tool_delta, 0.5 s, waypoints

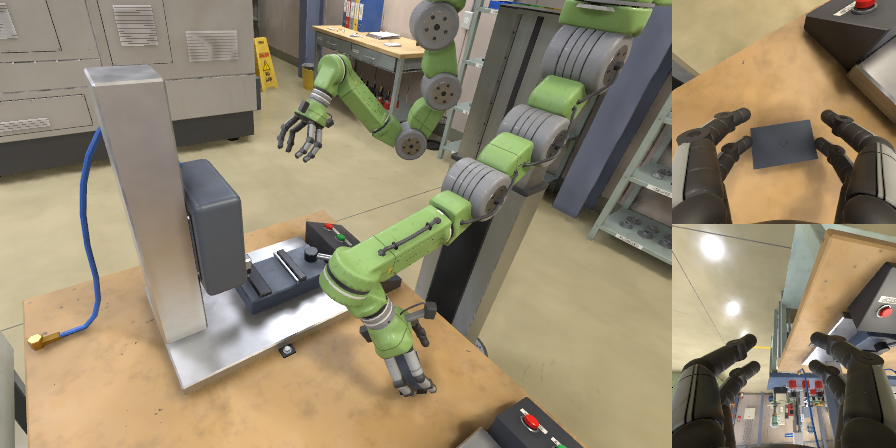R -85 457 1004, -41 82 -40, 70 0 -71, 60, tips 18 -38 146, 18 38 147, -18 38 147, -18 -38 147. L 202 603 422, 59 81 -4, -7 0 -100, 78, tips 18 49 146, 18 -45 146, -18 -46 146, -18 46 146. Camera 638, 5 57 82, 100 -8 0

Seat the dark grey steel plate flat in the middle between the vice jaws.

R500500500500500500501t500500500i500500500m500500500r500500500 L495500507500500500473t500484500i500512500m500497501r500500500
